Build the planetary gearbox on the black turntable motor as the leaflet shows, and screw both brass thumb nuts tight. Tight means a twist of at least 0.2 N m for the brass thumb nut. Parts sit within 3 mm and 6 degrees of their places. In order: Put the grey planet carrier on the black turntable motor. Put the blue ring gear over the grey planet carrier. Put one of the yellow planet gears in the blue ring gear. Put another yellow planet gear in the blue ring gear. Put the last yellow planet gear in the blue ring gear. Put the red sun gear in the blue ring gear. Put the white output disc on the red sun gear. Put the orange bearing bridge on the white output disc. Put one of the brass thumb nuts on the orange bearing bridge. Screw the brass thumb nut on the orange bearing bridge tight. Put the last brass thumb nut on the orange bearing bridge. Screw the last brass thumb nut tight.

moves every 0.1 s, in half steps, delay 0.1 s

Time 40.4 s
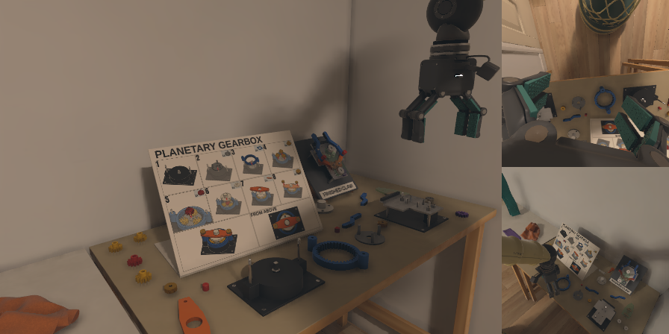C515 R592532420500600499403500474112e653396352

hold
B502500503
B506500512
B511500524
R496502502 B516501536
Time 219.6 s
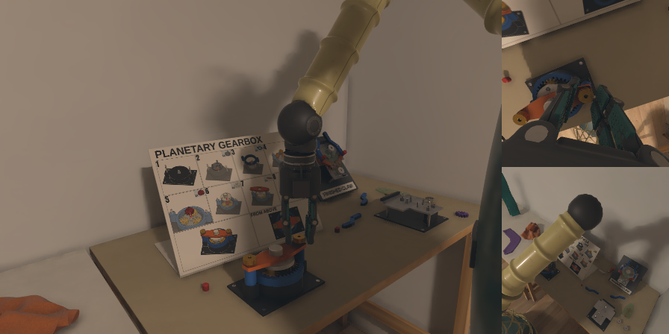C515 R525580423500600500600500499028e592428456

hold
R497500499501504502500
R497500499501538502500e493492490
R497500499499580503500
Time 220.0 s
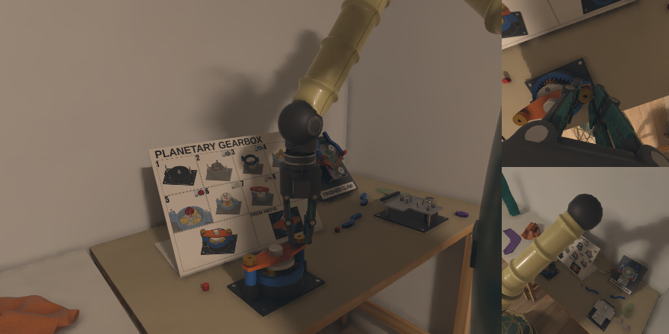C515 R525580423500600501600500494023e591428456

R497500499499602503500
R497500499501608502500
R497500499500608500500e455460444
R497500499500608500500e454462442
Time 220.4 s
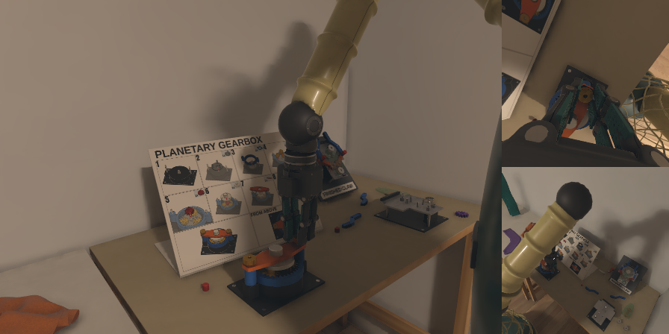C515 R525581423500600500568500426022e585422448

R497500499501608502500
R497500499501608502500e444462426
R497498499501606502500
R497498499501606502500
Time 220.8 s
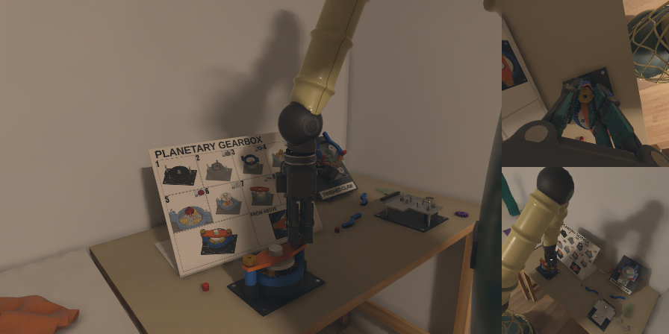C515 R525581423500600500492500400022e575414435

R497498499500608500500
R497498499500608500500
R497498499501608502500e458486442
R497498497501606502500
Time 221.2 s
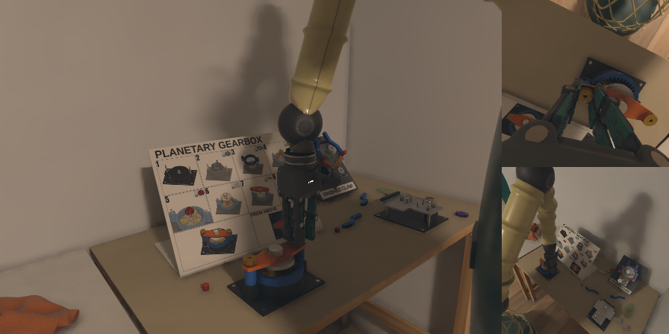C515 R525581423500600500421500438022e564409421

R497498497500606500500
R497498497500608500500
R497498497501608502500
R497498497501606502500
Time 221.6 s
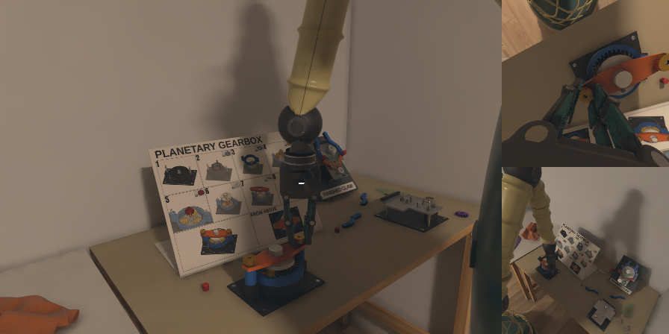C515 R525581423500600500401500516022e556407410

R497498497501606502500
R497498497499608503500e483500473
R497498497499608503500
R497500497501608502500
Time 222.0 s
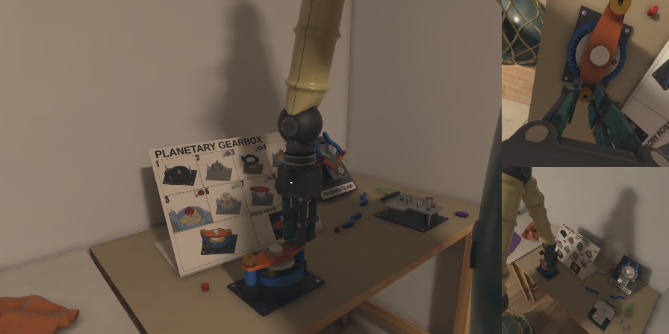C515 R525581423500600500444500583022e551407403

R497500497501606502500
R497500497501606502500e480502470
R497500497499608503500
R497500497499608503500
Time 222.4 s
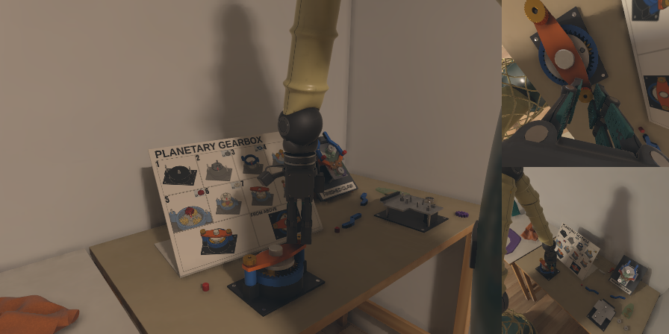C515 R525581423500600500533500594022e544408394

R497500497498606501500
R497500497500604500500
R497500497501570502500
R497500497501528502500
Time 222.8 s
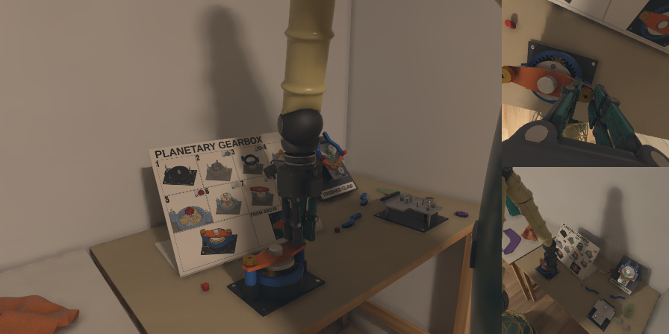C515 R525581423500600500584500553022e538409385

hold
hold
R499500498500500500500
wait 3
R500500500500500500500
hold
hold
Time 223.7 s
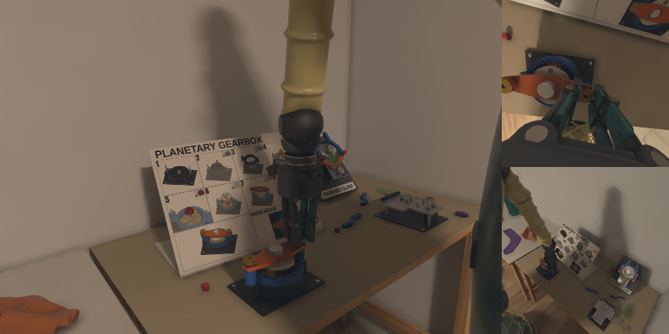C515 R525581423500600501588500547022e537410383

hold
R500500500500500500515
R500500500500500500509
hold
hold
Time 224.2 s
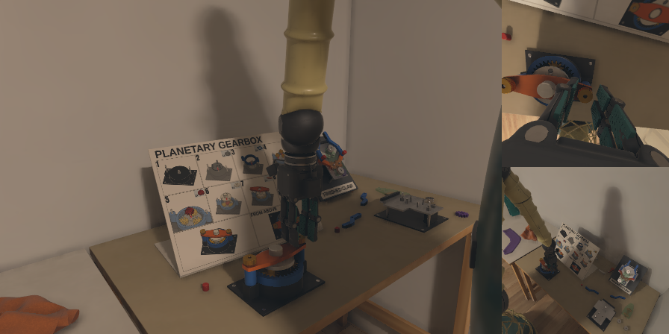C515 R525581423500600501588500547031e537410383

R499498498500494500500
R499498498500456500500
R497500499499414498500
R497500499499396498500
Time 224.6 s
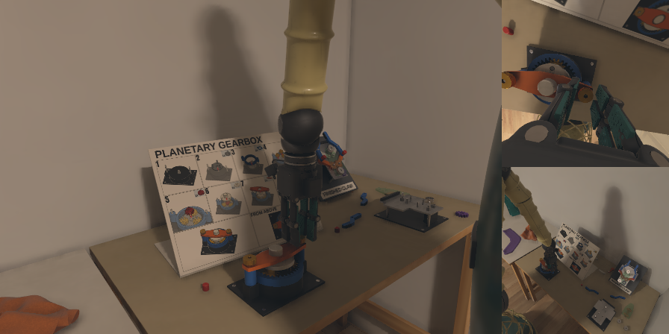C515 R525581423500600501580500560031e539409385

R499500498500392500500
R501500497500392500500
R500500500502394499500e528496542
R500500500502394499500
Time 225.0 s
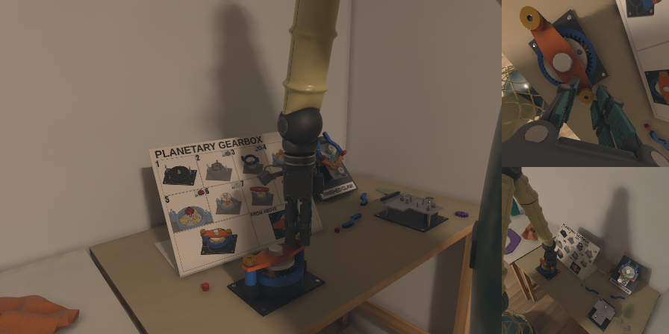C515 R525581423500600500501500600032e547407397

R500500500499394498500
R500498500499394498500
R500500500502394499500
R500500500502394499500
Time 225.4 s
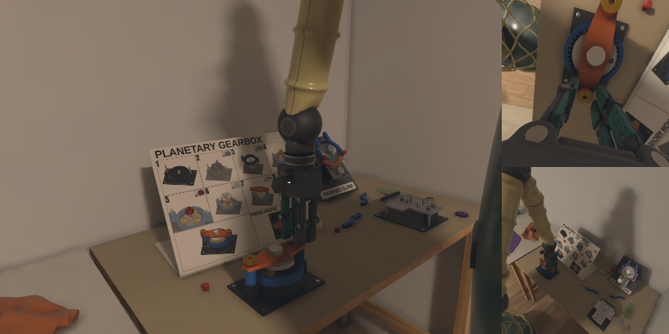C515 R525581423500600500434500575031e551407403

R500500500499394498500
R500500500499394498500e527502540
R500500500502394499500
R499500498502394499500e529504540
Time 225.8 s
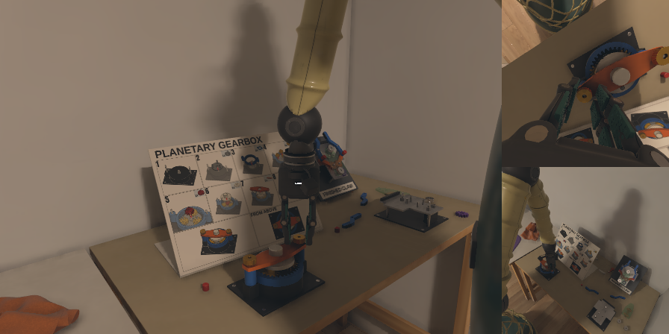C515 R525581423500600500400500503031e556407410

R499498498502394499500
R501500502500394500500
R503500501499394498500
R500500500501394497500
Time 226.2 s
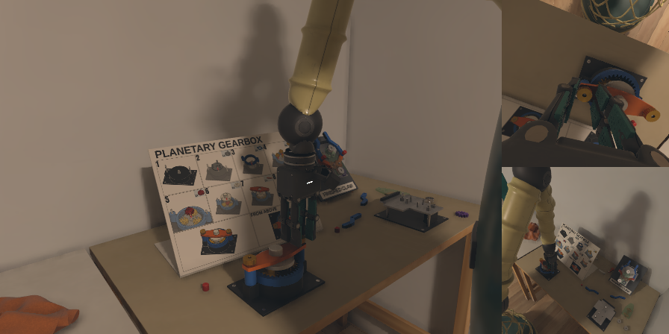C515 R525581423500600500430500428032e563409420

R499500498502394499500e548522566
R499500498500394500500
R500500500500394500500
R501500502502394499500
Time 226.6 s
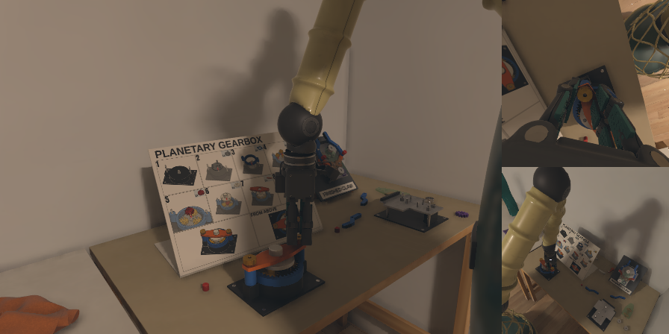C515 R525581422500600500506500400032e575414435

R499500498501394497500e549540568
R499500498501394497500
R501500502500394500500e543540555
R500500500500394500500
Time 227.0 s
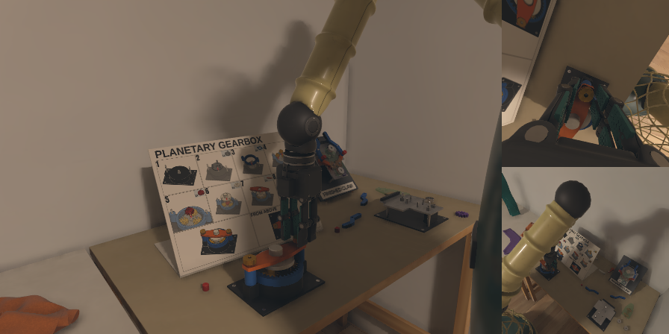C515 R525581423500600500577500436032e585422449

R499500498502400499500e531536539
R499500498502434499500
R502500499500474500500
hold
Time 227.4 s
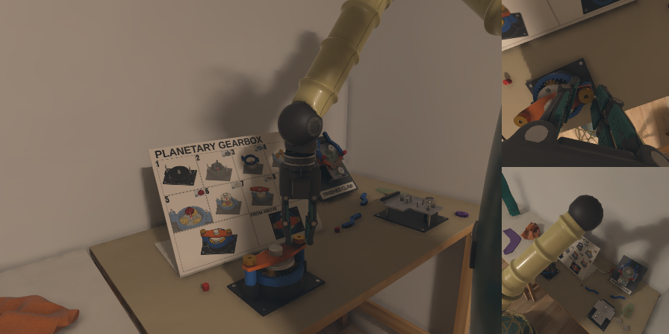C515 R525581423500600501600500500031e592429457

R499500498
hold
hold
R500498500500500500468
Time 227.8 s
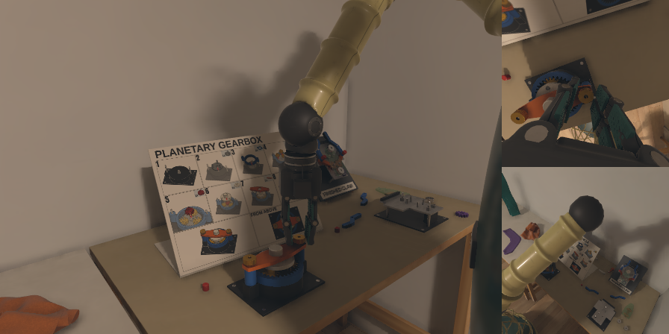C515 R525581423500600501600500502032e592429457

hold
hold
R497500499
R497500499500518500500
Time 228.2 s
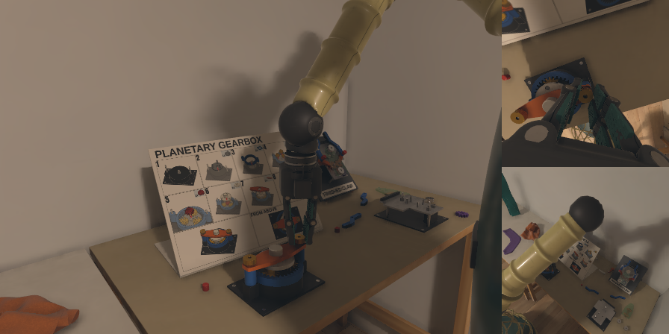C515 R525581423500600500600500502023e592429457

R497500499500560500500
R497500499498594501500e472470467
R497500499501606502500e468466460
R497500499501608502500
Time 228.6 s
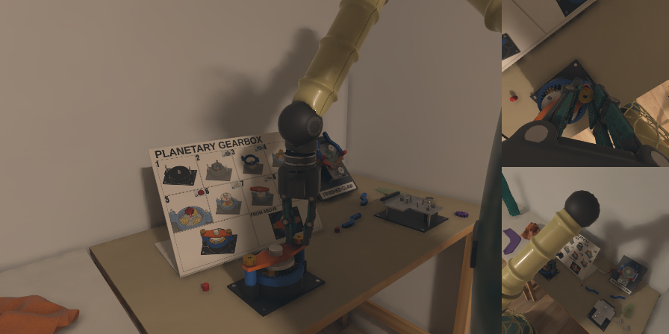C515 R525581423500600500588500453023e587424451

R497500499501608502500
R497500499501608502500
R497500499501608502500e447460432
R497500499501608502500
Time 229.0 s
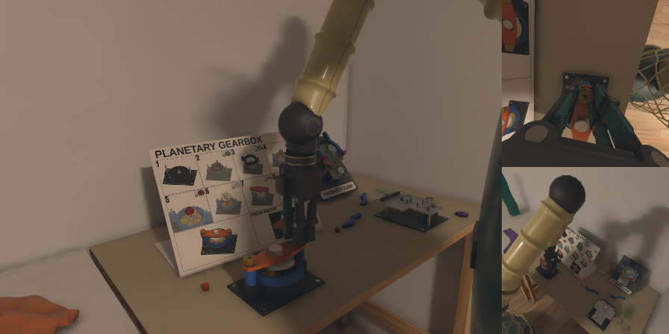C515 R525581423500600500536500407022e580417441

R497500499500608500500
R497500499500608500500
R497500499501608502500
R497500499501608502500
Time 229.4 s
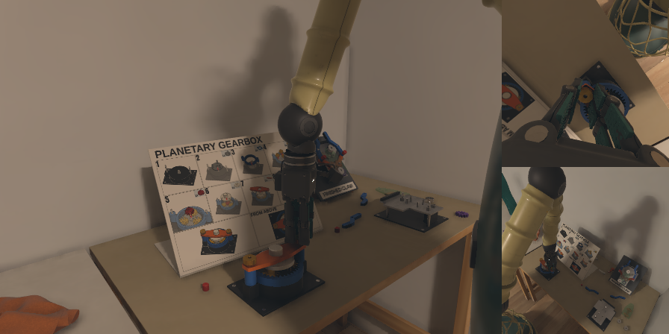C515 R525581423500600500456500410022e568411427

R497500499501608502500
R497500499501608502500e466490450
R497500499500608500500
R497500499500606500500
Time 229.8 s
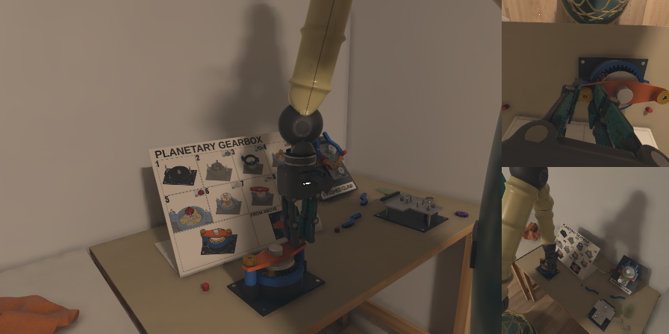C515 R525581423500600500404500472022e559408415

R497500499501606502500
R497500497501608502500
R497500497501608502500
R497500497501608502500
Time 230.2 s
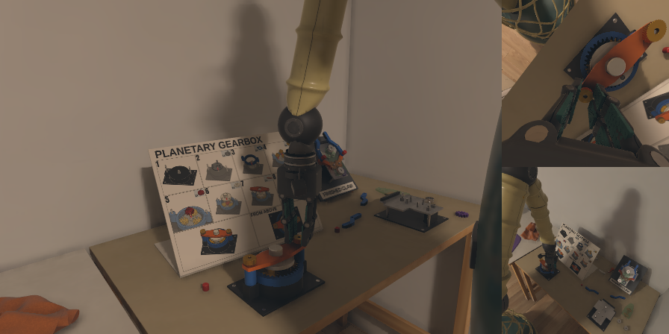C515 R525581423500600500414500551022e553407406

R497500497501608502500e480500472
R497500497501608502500
R497500499499606503500
R497500497499608503500
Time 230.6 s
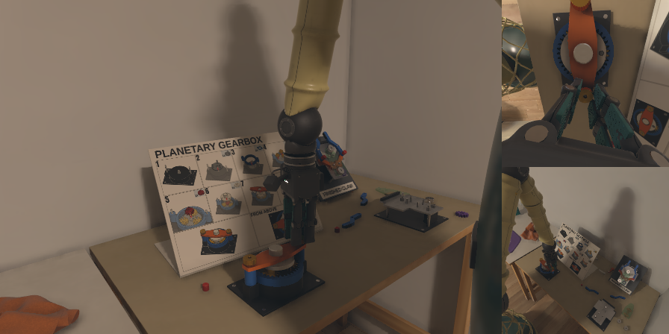C515 R525581423501600500479500598022e548407399

R497500497501608502500
R497500497501608502500
R497500497501608502500
R497500497500590500500e473508460
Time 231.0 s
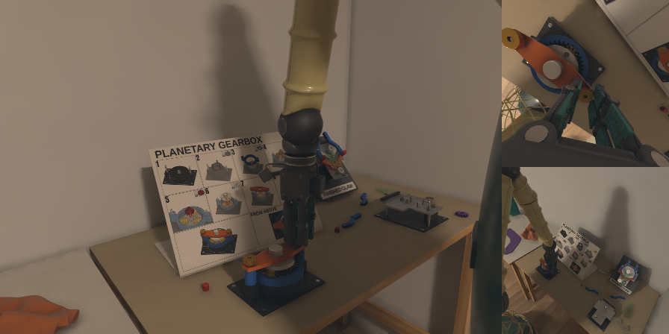C515 R525581423500600500566500576022e540409388

R497500497500548500500e487504482
hold
hold
R500500500500500500500
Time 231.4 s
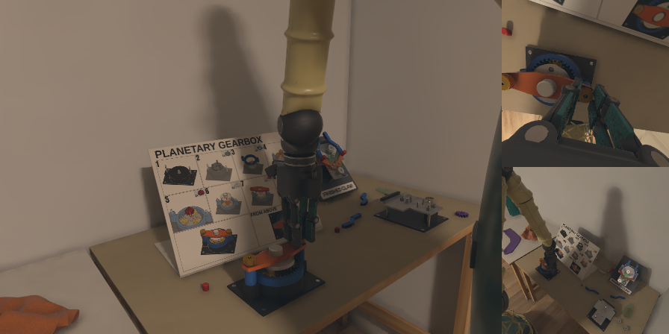C515 R525581423501600501586499552022e538409385

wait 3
R499500498500500500514
R499500498500500500509
hold
hold
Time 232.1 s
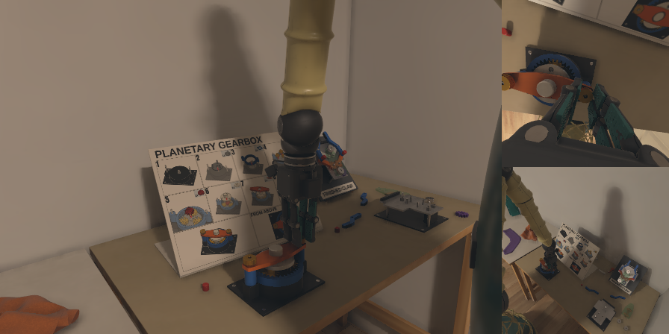C515 R525581423500600501586499551022e538409385

hold
hold
hold
R500500500500472500500
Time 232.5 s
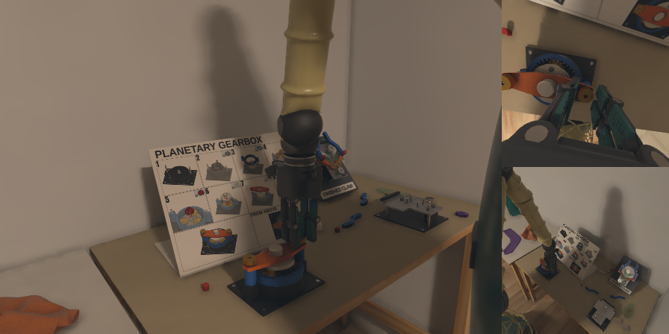C515 R525581423501600501586499551032e538409385

R497498499500430500500
R497498499500404500500
R500500500500396500500
R500500500500396500500
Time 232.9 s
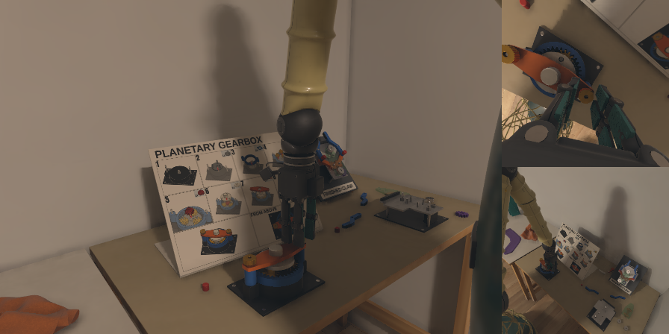C515 R525581423500600500555500584031e542408391

R500500500502398499500e527496540
R499498498502398499500
R499498498499396498500
R500500500499396498500
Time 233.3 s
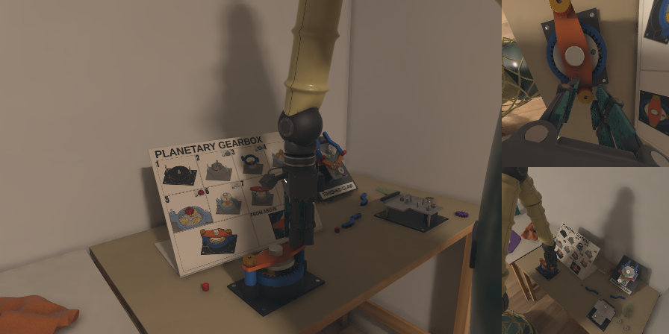C515 R525581422500600501478499597032e549407400

R500500500502398499500
R500500500502398499500
R500500500501398497500
R500500500499398498500e527502540
